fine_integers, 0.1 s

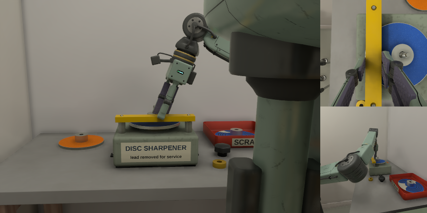R 653 227 150, -2 37 -93, 100 4 0, 31. Camera -129 240 304, 98 -1 -18, -1 -100 0
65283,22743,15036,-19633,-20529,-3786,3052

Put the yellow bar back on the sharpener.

65284,22745,14736,-19585,-20466,-3811,2124
